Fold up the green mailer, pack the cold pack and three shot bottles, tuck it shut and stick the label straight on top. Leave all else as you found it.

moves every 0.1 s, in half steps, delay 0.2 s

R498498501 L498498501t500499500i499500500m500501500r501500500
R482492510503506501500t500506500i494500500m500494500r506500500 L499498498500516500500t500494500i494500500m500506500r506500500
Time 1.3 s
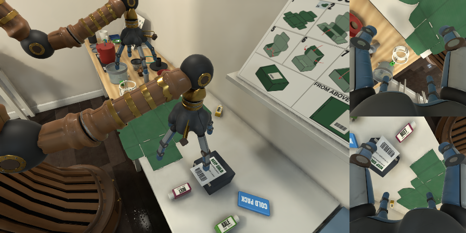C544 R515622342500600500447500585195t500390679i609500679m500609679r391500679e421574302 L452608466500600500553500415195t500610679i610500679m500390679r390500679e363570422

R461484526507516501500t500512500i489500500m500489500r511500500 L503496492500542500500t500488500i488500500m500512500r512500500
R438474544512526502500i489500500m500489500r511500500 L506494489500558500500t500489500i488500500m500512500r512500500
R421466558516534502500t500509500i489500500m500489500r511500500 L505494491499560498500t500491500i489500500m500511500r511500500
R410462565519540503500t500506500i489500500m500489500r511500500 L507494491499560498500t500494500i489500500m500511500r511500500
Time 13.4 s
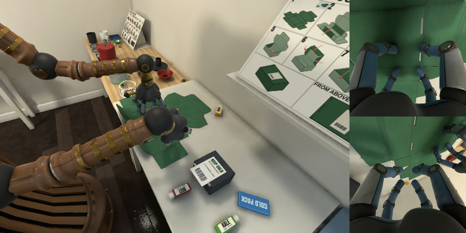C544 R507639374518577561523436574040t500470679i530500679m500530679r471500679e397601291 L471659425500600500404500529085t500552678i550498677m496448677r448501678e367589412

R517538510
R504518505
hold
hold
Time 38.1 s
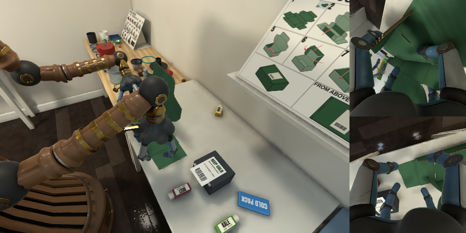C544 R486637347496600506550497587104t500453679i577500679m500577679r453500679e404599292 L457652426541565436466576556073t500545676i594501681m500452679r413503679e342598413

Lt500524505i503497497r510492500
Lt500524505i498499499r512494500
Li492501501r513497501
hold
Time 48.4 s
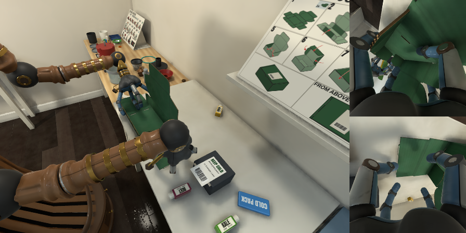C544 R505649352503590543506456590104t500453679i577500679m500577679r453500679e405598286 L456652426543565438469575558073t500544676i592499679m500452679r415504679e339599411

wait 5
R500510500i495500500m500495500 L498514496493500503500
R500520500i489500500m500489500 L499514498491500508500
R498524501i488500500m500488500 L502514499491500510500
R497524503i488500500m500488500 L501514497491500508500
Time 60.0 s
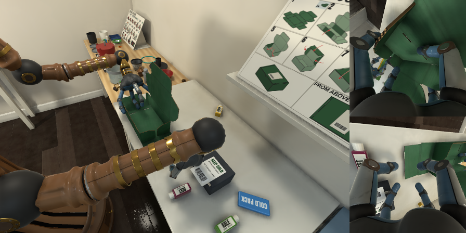C544 R506640341478590538528469591075t500453679i547500679m500547679r453500679e424590281 L457652427539566436463575555075t500546676i592500679m500452679r416505680e343598414

R492520523502502480500
R486538543506504463500
R480542550508502457500
R483538547507502460500
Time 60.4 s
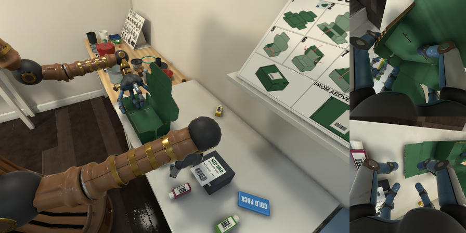C544 R506642343484591538527467590075t500453679i547500679m500547679r453500679e420592282 L457652427539566436463575555075t500546676i592500679m500452679r416505680e343598414

R490534528504502474500
R496530511
R500526500
R498524501
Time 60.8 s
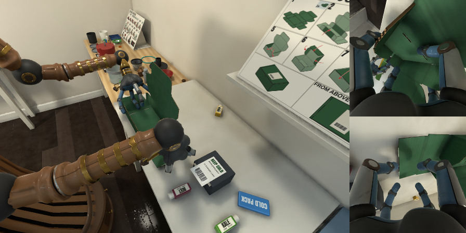C544 R504650352508590542518457588075t500453679i547500679m500547679r453500679e402599285 L457652427539566436463575555075t500546676i592500679m500452679r416505680e343597414

R493514509
R486502519
R488490518505500502500
R493480509512502508500
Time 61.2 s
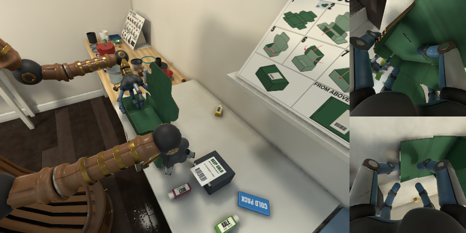C544 R504655353509590543518456588074t500454678i547500679m500547679r453500679e401600285 L457652427539566436463575555075t500546676i592500679m500452679r416505680e343597414

R494472502527502517500
R497466499541500524500t500504500
R499464498549500529500t500506499
R500464500552500530500
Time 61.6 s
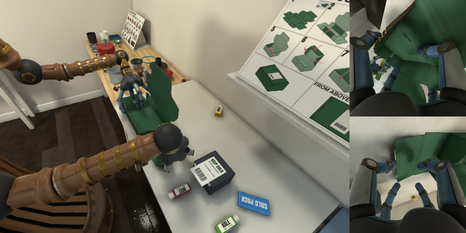C544 R503650355505586550521450584079t500448679i547500679m500547679r453500679e402599284 L457652427539566436463575555075t500546676i592500679m500452679r416505680e343597414

R501464497551500528500t500503499
R498468501546500526500t500503499
R494472507540500522500
R493474514531500517500
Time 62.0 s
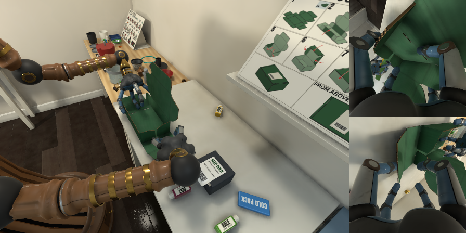C544 R502642355488562577533429562075t500453679i547500679m500547679r453500679e408597281 L457652427539566436463575555075t500546676i592500679m500452679r416505680e343597414

R489476520520500511500t500501500
R482476525509500505500
R473464533499502503500t500500501
R465452541493502499500t500499501
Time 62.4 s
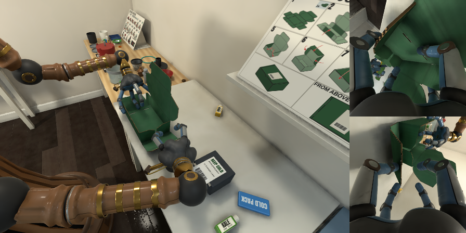C544 R501636358482541589543422545073t500455678i547500679m500547679r453500679e411596281 L457652427539566436463575555075t500546676i592500679m500452679r416505680e343597414

R460454548489502496500t500498501
R459462550489502496500
R459472550489502496500t500498500
R459480550489504496500
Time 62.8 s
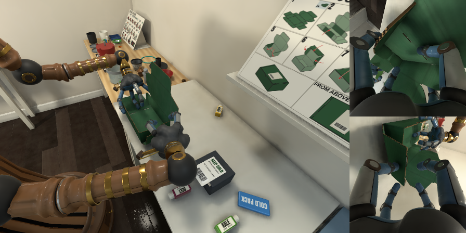C544 R494627366483545587543424548073t500455679i547500679m500547679r453500679e404599283 L457652427539566436463575555075t500546676i592500679m500452679r416505680e343597414

R460488548490504498500
R470492537490500498500t500499500
R497500497484492503500t500499500
R526506454475484508500e574480485
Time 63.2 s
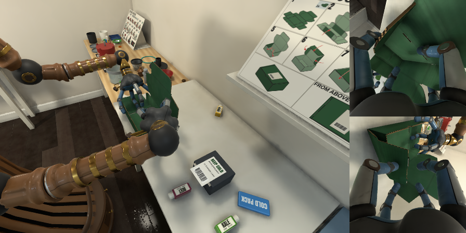C544 R485622377487553584542427553075t500453679i547500679m500547679r453500679e397601286 L457652427539566436463575555075t500546676i592500679m500452679r416505680e343597414

R547508427470480511500
R555510415465478511500
R552514414464482507500
R549520416466488502500t500501500
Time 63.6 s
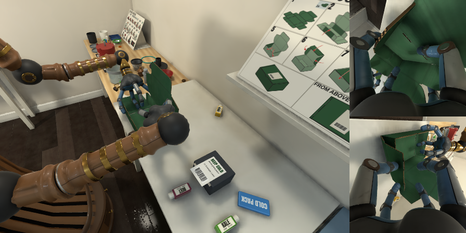C544 R489624370477566572539439569076t500452679i547500679m500547679r453500679e409597284 L457652427539566436463575555075t500546676i592500679m500452679r416505680e343598414

R544526420472492495500
R540532426474496490500
R529540446477500486500
R518540466480500489500
